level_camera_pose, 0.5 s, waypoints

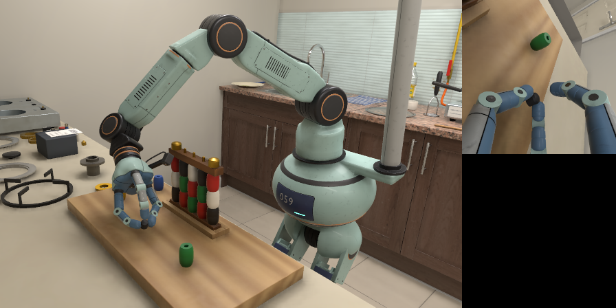R -169 370 670, 38 54 -76, -66 -41 -62, 22, tips 0 -17 147, 22 13 146, -13 6 145. Base. Camera 450, 1 31 95, 100 -4 0
R458593417538554424434459438022t500500500i500500500m500500500 B500500500

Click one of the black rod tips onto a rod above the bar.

R458598418547544423437456436007t500503499m502497498
